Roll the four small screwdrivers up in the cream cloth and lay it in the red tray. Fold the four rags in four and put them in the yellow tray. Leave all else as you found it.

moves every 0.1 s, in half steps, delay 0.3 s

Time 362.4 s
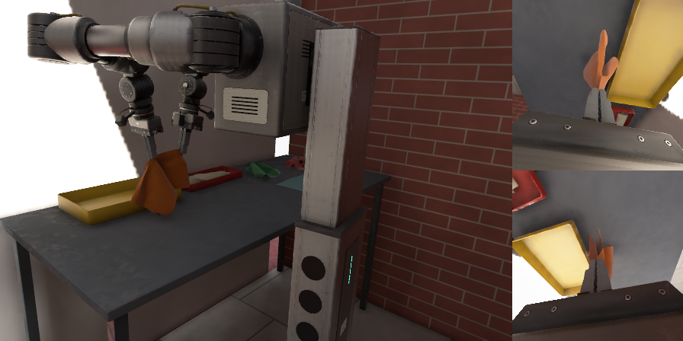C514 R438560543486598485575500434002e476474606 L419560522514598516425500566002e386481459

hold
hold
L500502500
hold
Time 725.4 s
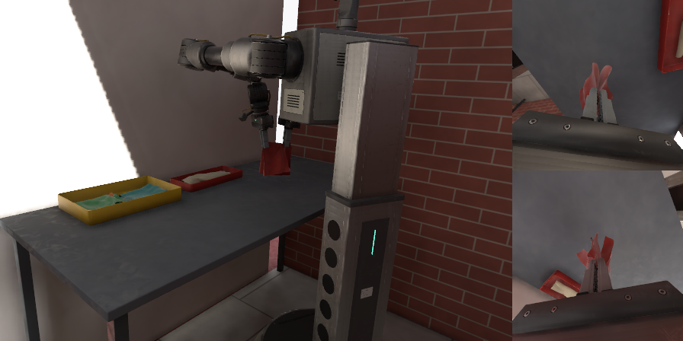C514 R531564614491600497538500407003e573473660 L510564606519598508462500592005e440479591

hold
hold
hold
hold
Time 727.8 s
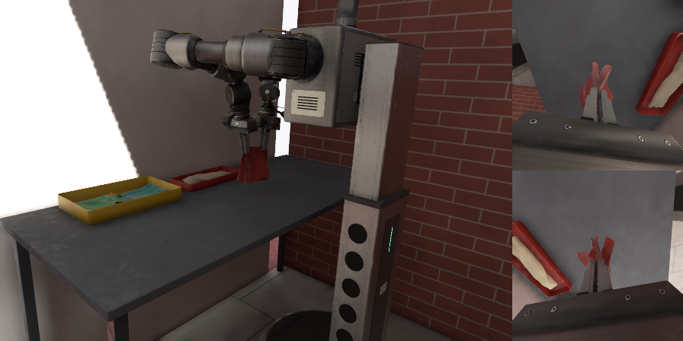C514 R506564589493600494571500430003e527473647 L490564573515598515429500570005e431479532

B494500585
B494500587
R501502498 B494500589
B494499590
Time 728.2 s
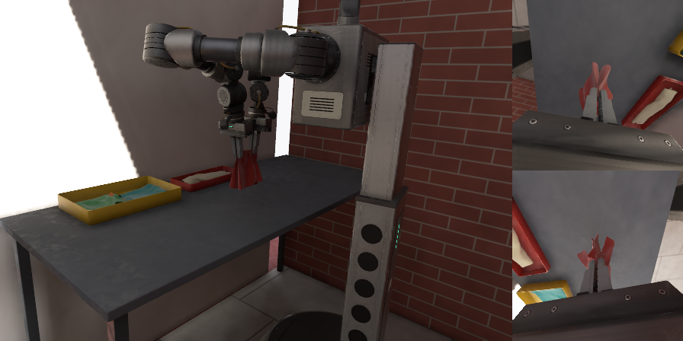C514 R497563571495600492585500447003e505473632 L485564551511598518415500552005e436479498

B493499591
B493499591
B494499591
B494499591
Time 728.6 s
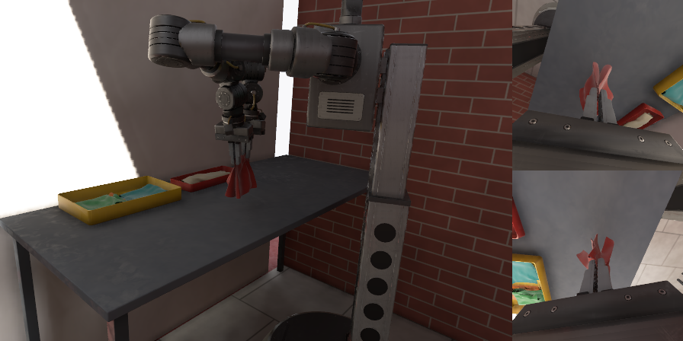C514 R492564549497600491596500470003e484473610 L485564527506598520404500529005e451479464

B494499590
B494499588
B494499587
B494499586
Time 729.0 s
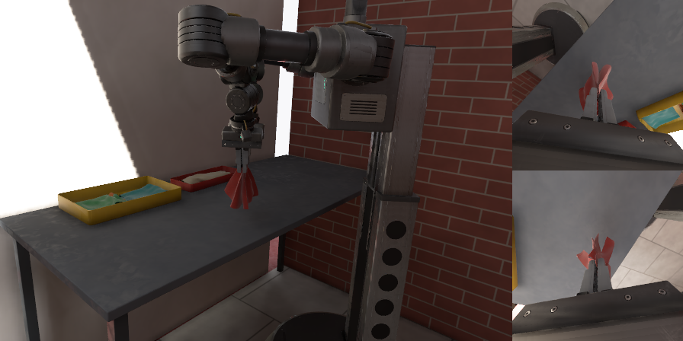C514 R492564525499600491600500496003e469473582 L492564502501598521400500503005e476479432

B494499584
B494500581
B495500577
R499502502 B495500574
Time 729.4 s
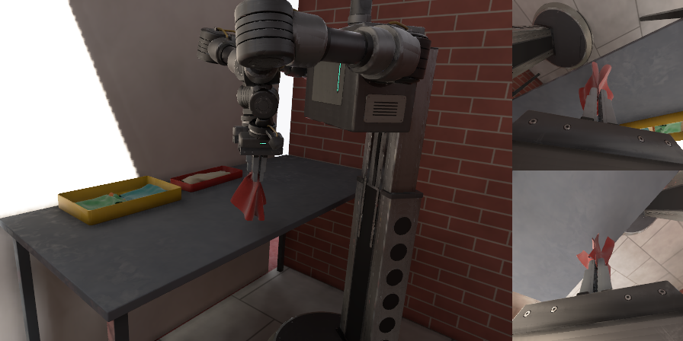C514 R499564504502600491598500521003e462473553 L504564481496598520402500478005e506479409

B495500572
B495500567
B496500563
B496500559
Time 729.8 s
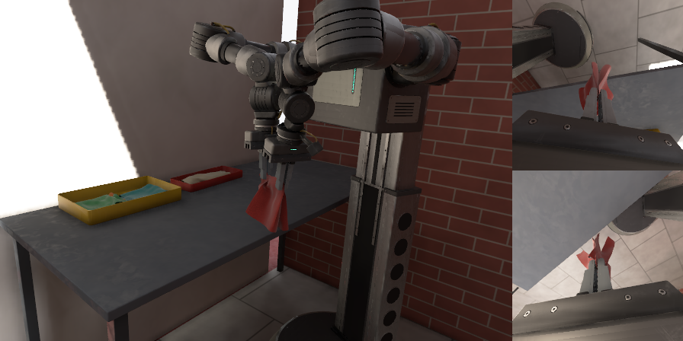C514 R509564486504600492590500543003e462473526 L519564465491598519410500456005e537479396

L499502502 B496500554
B497500549
B497500544
R499502502 B497500539
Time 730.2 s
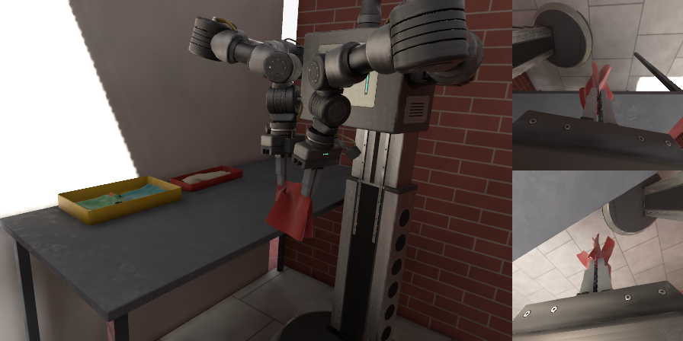C514 R520564474505600492581500559003e467473504 L534564455488598517420500441005e565479390

R499502502 B497500533
B498500528
B499500522
R499502502 L499502502 B499500516
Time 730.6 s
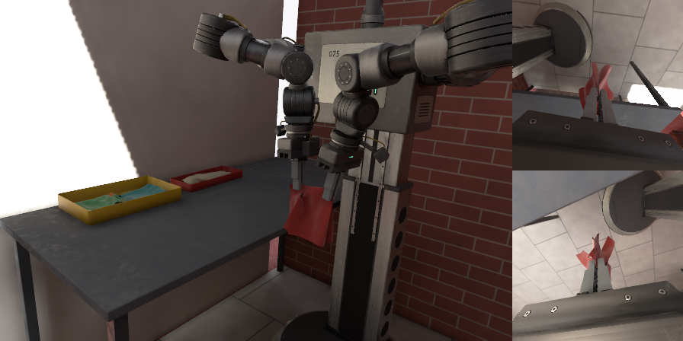C514 R530564466506600493573500569003e472473490 L545564450486598515428500431005e584479389

L497502500500502500500 B499500510
B500500505
B507500501
B521500500
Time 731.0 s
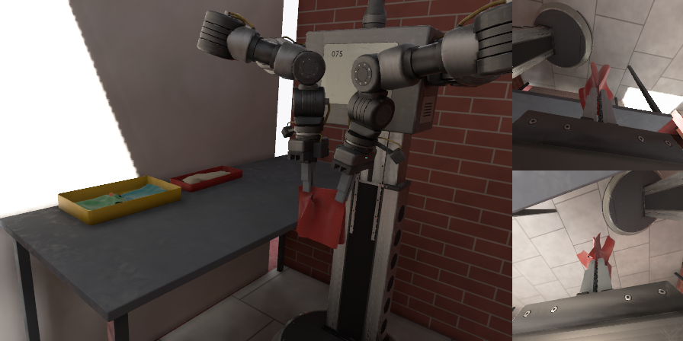C514 R535564463506600494568500574003e476473483 L552564448485598514433500426005e594479390

B537500499
L494506492 B550500499
B557500499
R495504496 B560500499
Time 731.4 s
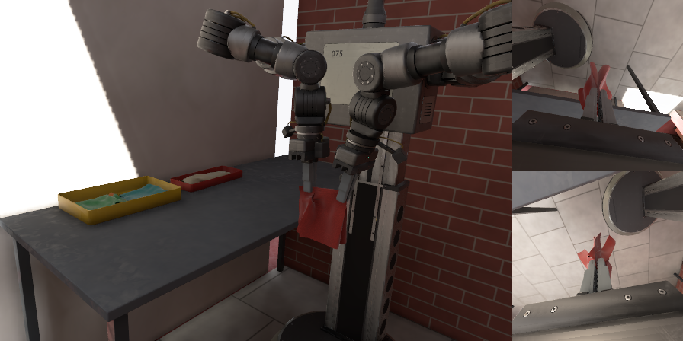C514 R534563461506600493567501574003e474473479 L551563446484598514433500426005e594479388

B556500500
B548500500
B534500500
B518500500
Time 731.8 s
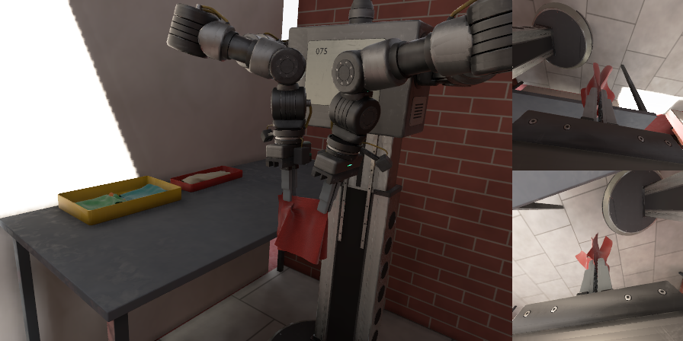C514 R519564443507600494567500574003e460473462 L536564428485598514433500426005e580479370

B506500498
B502500493
B503500486
B506500478
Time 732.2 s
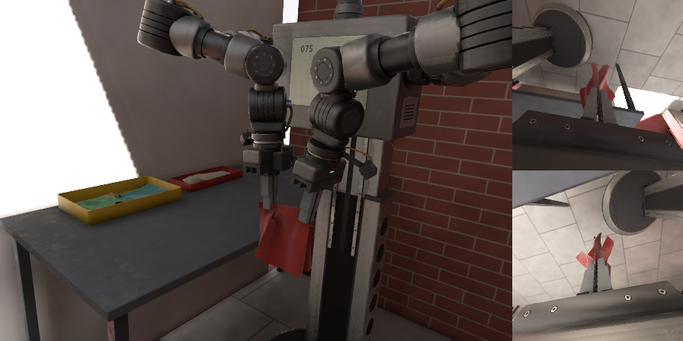C514 R509564430507600494567500574003e451473450 L526564415485598515433501426005e570479359

R493506496 B508499470
L494504498 B511499463
B513499457
B514499452
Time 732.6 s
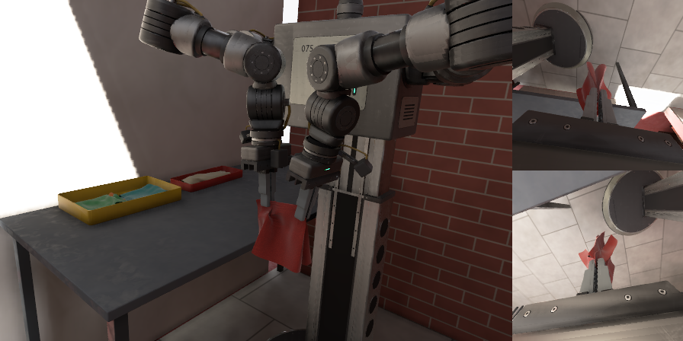C514 R506563433506600493570501571003e446473455 L522563417485598515429500429005e560479357

R500500503500502500500 B515499444
B517499440
R497502500 B519499434
B520498430
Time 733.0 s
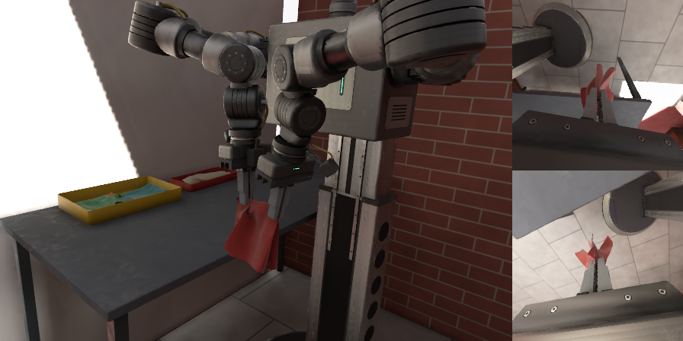C514 R495564436505600493578500563003e439473464 L509563419487598516422500437005e543479355

L499502502 B521498423
B522498421
B523498419
B524498416
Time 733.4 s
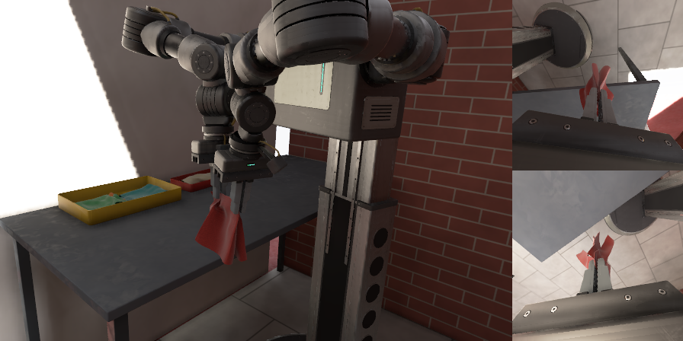C514 R478564445504600492589500547003e429473483 L489564425490598519412500453005e510479356

B524498415
B525498412
R500502503 B525497411
B525497411
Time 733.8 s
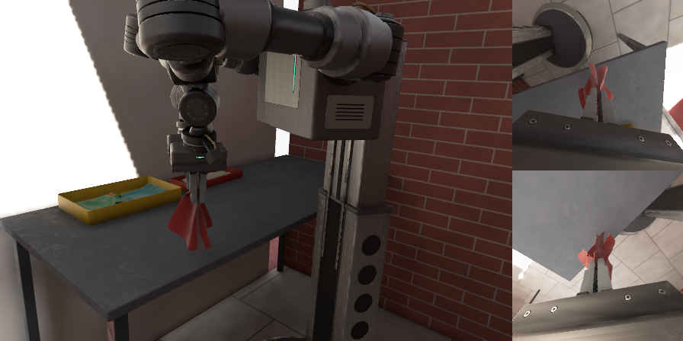C514 R460564460502600491597500525003e422473508 L466564438495598520403500475005e471479366

B525497414
B525498415
B524498418
B523498417
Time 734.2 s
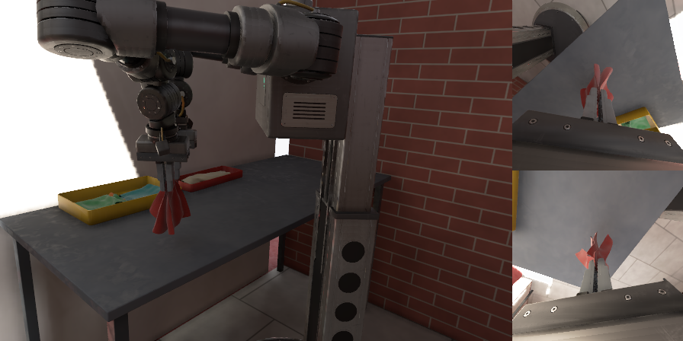C514 R445564480500600491600500499003e420473537 L445564458500598521400500501005e432479387

B522498419
B521498424
B520498429
B519498432
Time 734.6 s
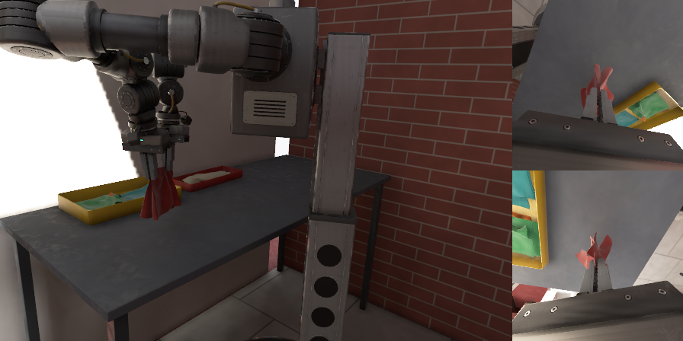C514 R436564502498600491597500475003e425473564 L431564480505598520403500525005e400479415

B517498439
B515498444
B514498450
B512498457
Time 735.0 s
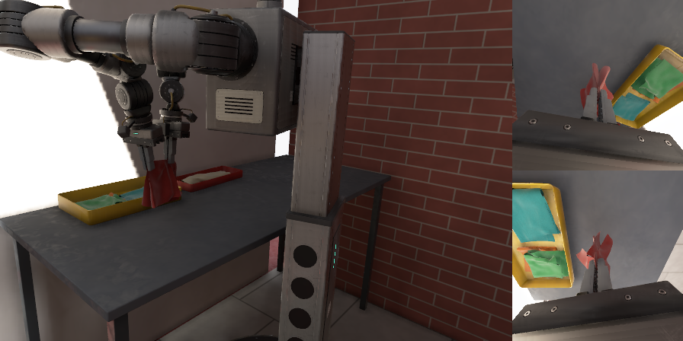C514 R433564523496600492589500455003e435473585 L423564503510598519410500544005e380479445

B510498463
R500502497 L500502497 B508498470
B506499477
B504499484
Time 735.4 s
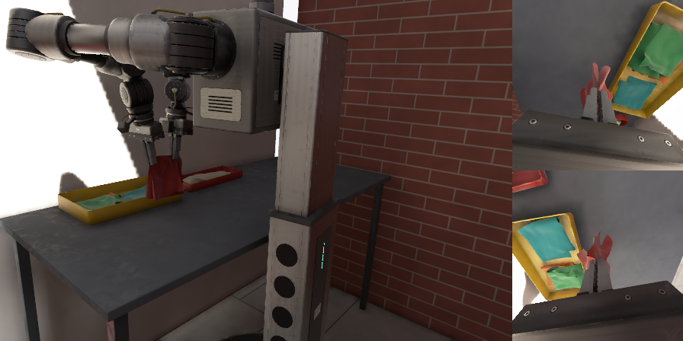C514 R433564538495600492582500442003e445473599 L421564519512598517418500557005e369479469

R500500497 L500502497 B502499491
hold
hold
L501500498
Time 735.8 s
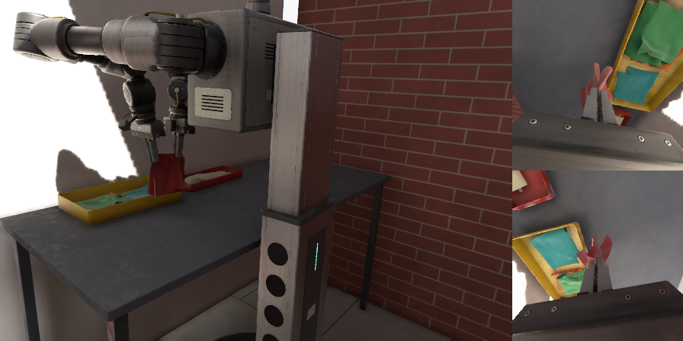C514 R434564545494600493578500437003e450473604 L420564527513598516422500563005e365479480

hold
hold
hold
hold
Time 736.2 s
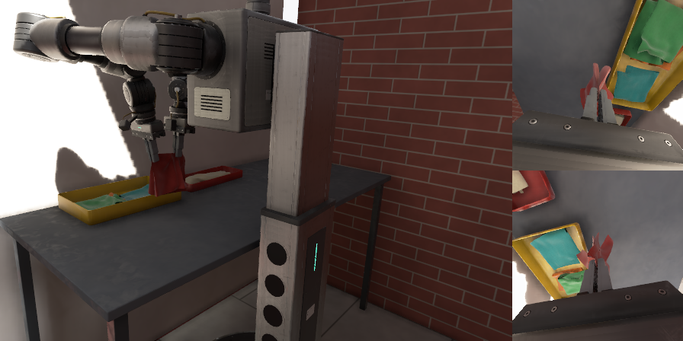C514 R434563545494600493577500437003e450473605 L420564527513598516422500563005e365479480

B500500500
hold
hold
hold
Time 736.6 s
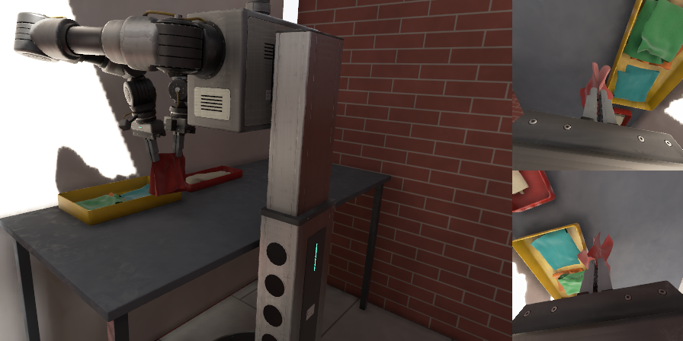C514 R434563545494600493577500436003e450473605 L420563527513598516422500563005e365479481

hold
hold
hold
hold
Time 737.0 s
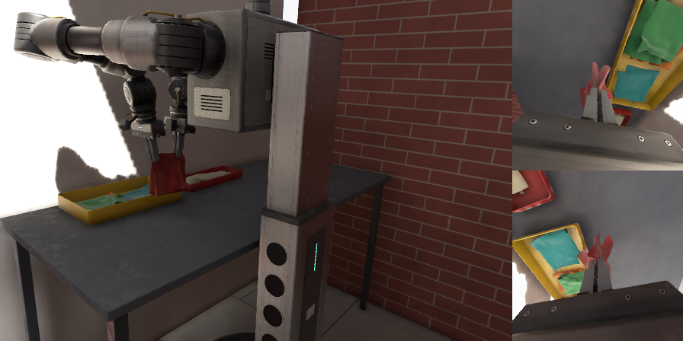C514 R434563545494600493577500436003e450473605 L420563527513598516422500563005e365479481

R501510498 L501510498
R505518497 L504518498
R507530495 L507530495
R508538494 L508538494500502500500
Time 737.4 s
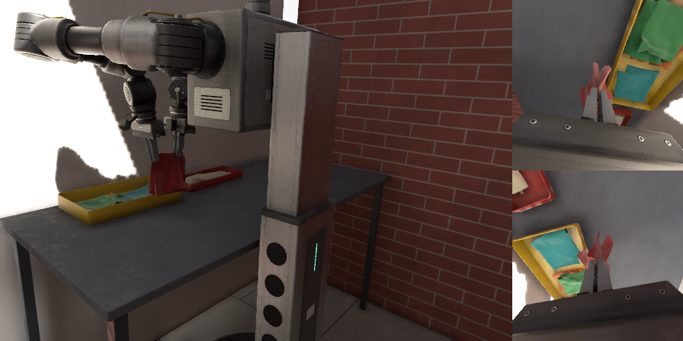C514 R434563545494600493577500436003e450473605 L420563527513598516422500563005e365479481

R505544497 L505542497
R502542501501502498500 L500542500
R492536509500502497500 L489536509498500499500
R483528517497502497500 L480530517497500497500
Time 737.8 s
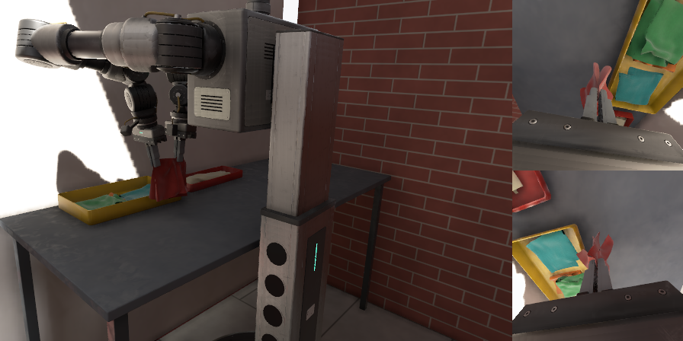C514 R435568544494600493577500436003e449477604 L421568526513598516423500563005e365484481

R475522523495500496500 L472520523498500496500
R471516525 L471516525498500496500
R469514526497500497500 L471512525497500497500
R471512525497500497500 L469512524497500497500
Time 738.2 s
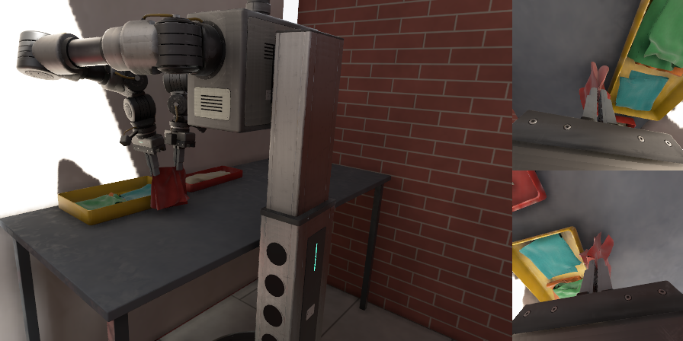C514 R434576545496600493577499436003e450483605 L419576528514598515423502564005e365490481

R471512525497500495500 L471512525497500497500
R471514525497500495500 L471514525497500495500
R471516525497502495500 L471516525497500495500
R471516525495502496500e502502504 L470518522497500495500e504502511
